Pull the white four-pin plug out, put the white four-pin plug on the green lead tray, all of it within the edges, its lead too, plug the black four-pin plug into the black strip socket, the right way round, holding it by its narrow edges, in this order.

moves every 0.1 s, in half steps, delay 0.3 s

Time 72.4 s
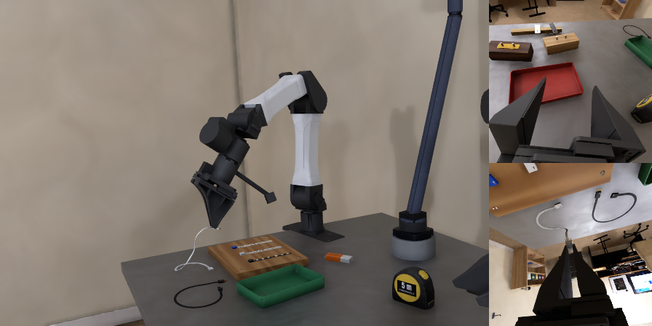C510 R480582533446580473537494407009 L580586426412546493501517599075

R513354501496504505500
R511384500496504505500
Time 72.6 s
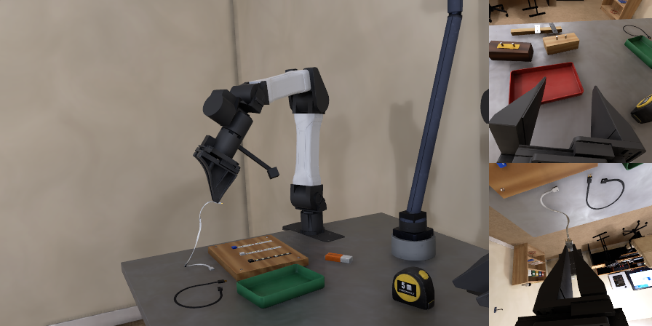C510 R482567533445579473537494407009 L580586426412546493501517599075

R514408498493504506500
R521438492492504508500
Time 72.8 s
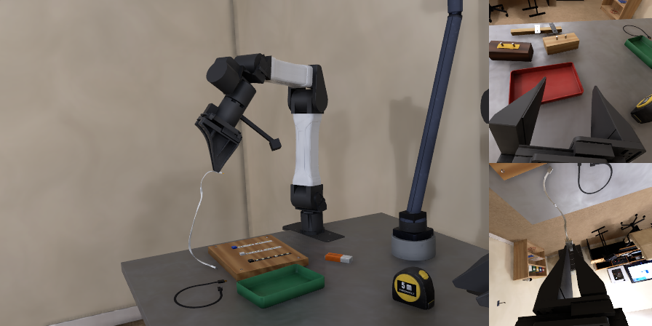C510 R484550533443577471536492407009 L580586426412546493501517599075

R525460487490504507500
R529482484491504505500
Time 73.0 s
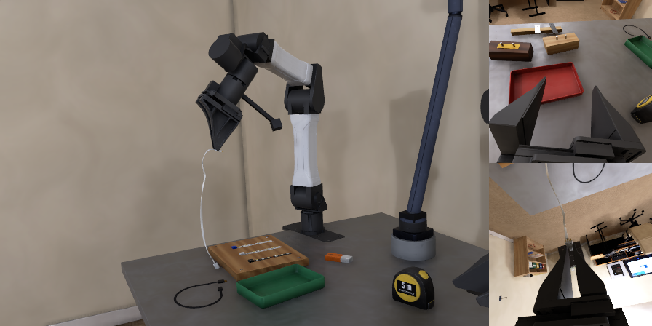C510 R485539533441575470535490407009 L580586426412546493501517599075

R531492483489506504500
R539492480488506503500
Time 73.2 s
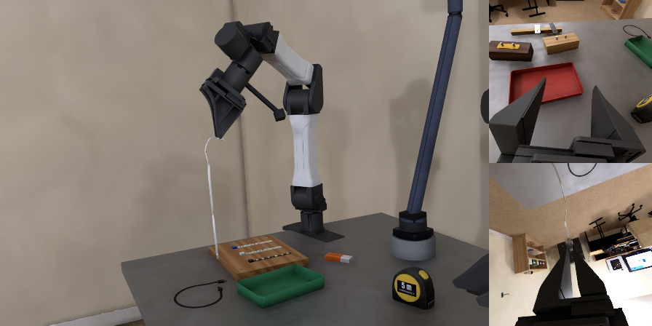C510 R487533532439573468534488407009 L580586426412546493501517599075

R544490475488506501500
R547490468487506501500
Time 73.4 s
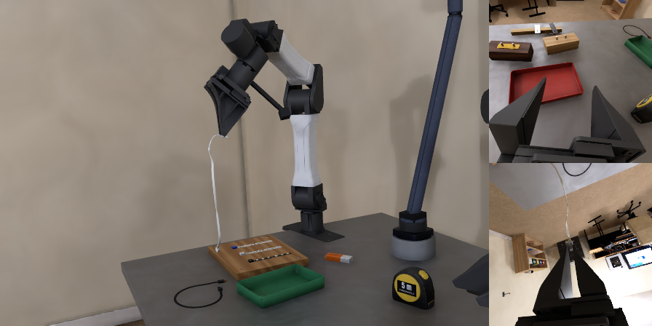C510 R490533529438572467533486407009 L580586426412546493501517599075

R551492468486506498500
R557494466486506498500
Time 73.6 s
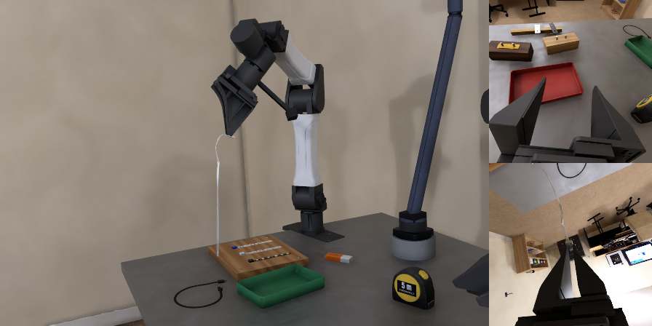C510 R494532527437570466532483407009 L580586426412546493501517599075

R562496464486504496500
R564500463485504494500
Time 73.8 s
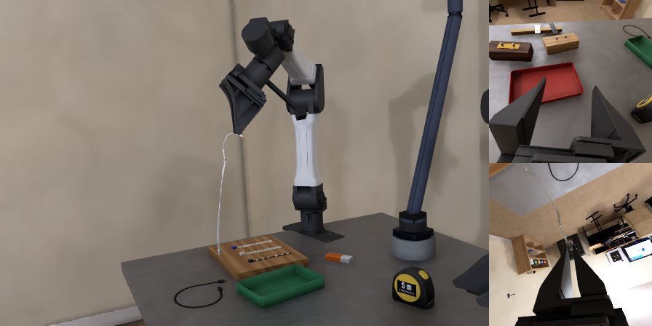C510 R498532523437569464530478407009 L580586426412546493501517599075

R563504462486502492500
R558506462488502493500
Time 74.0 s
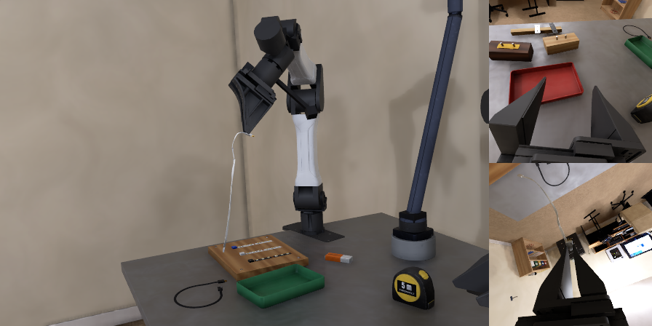C510 R504531520437567461529473408009 L580586426412546493501517599075

R552508466491502492500
R549508467491502490500
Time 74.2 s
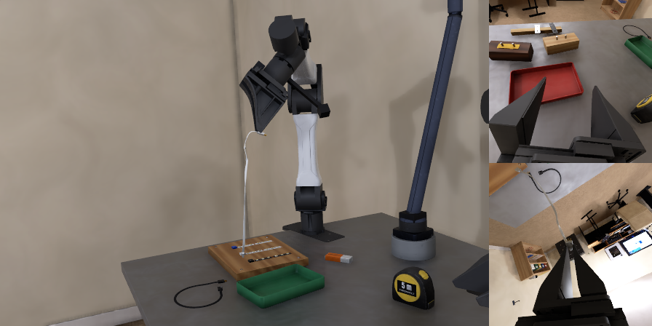C510 R510531516439567457527467410009 L580586426412546493501517599075

R547506468491500490500
R541500472491500492500
